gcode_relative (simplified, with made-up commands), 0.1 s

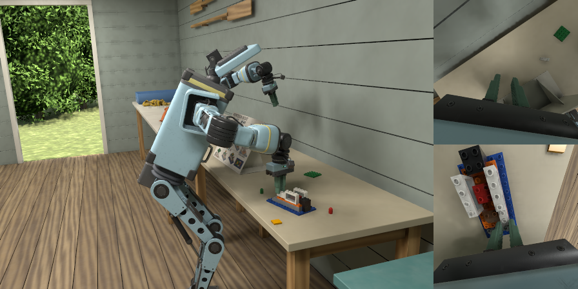R 362 -402 62, 0 0 -100, -86 -51 0, 14. L 475 290 326, 31 0 -95, -47 -87 -15, 24. Base. Camera 72 -1866 615, 3 97 -23, 100 -4 -4

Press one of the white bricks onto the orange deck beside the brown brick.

T1 G91 G1 X-0.4 Y0.0 Z-3.5 A0.0 B0.0 C0.0 S0.4
